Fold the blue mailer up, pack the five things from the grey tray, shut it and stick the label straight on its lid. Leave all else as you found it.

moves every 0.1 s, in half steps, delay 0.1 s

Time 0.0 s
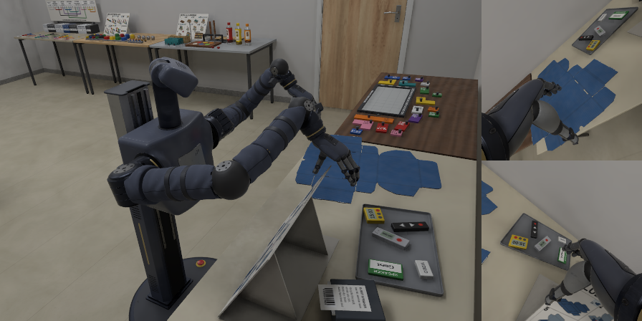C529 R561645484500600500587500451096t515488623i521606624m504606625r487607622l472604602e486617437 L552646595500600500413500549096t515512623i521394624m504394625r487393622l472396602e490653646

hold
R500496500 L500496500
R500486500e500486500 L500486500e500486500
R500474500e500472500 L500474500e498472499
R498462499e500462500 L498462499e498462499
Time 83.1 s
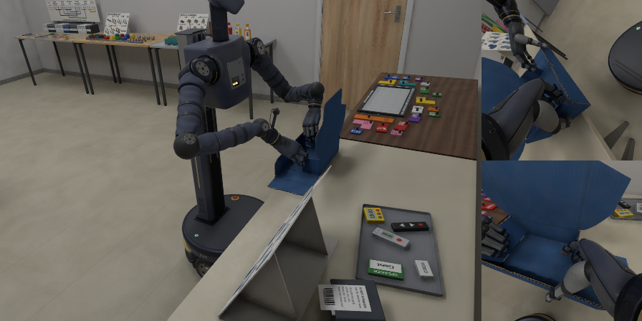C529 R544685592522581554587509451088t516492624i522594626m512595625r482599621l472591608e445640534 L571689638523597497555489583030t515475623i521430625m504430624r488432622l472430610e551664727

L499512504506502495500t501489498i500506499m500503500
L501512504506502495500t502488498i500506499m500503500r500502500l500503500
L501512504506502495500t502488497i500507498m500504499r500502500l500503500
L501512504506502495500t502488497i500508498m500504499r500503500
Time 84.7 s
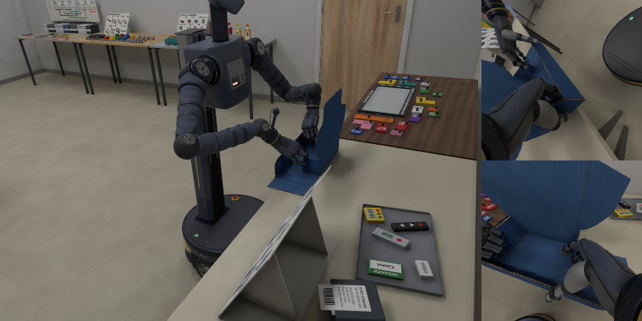C529 R544685592522581554587509451088t516492624i522594626m512595625r482599621l472591608e445640534 L571691640529596502555482582014t515466623i521436625m504438624r488441622l473439610e551663728

Lt504474489i499519493r500502500
L502502501
L502502501499502502500t504473489i500520493m500510496r500505498
L502502501494502505500
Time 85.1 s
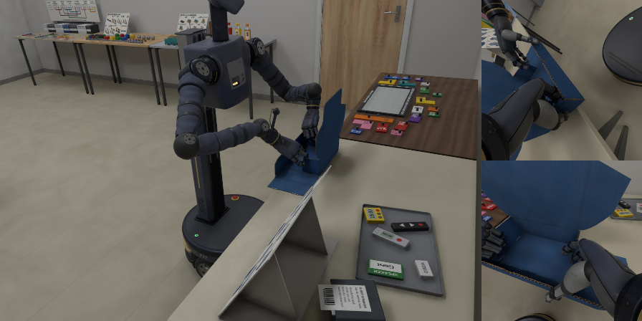C529 R544685592522581554587509451088t516492624i522594626m512595625r482599621l472591608e445640534 L571691640529596501555482581013t515465623i520437625m504438624r487442622l473440610e551663728

L503500503489500507500
L503500503487500509500
L502502501490500505500
L501502498502500501500
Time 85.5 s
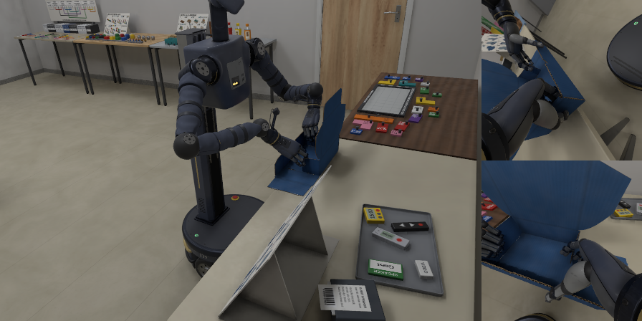C529 R544685592522581554587509451087t516492624i522593626m512595625r482599621l472591608e445640534 L571690640525597494556491582012t514464623i520437625m504439625r487442622l473440610e550663731

L501502496512500495500
L501504496515500492500
L501504496516500490500
L501506496516498490500
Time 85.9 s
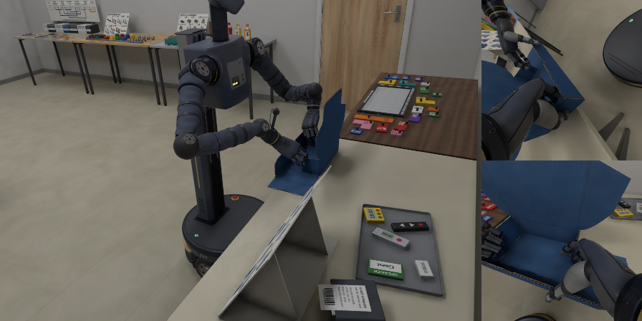C529 R544685592522581554587509451087t516492624i522593626m512594625r482599621l472591608e445640534 L571691640530595503556480581012t515465623i520437625m504439624r487443621l473440610e552663728

L501504498512498493500
L502502499499500502500e494504500
L504500501489500507500e485506514
hold
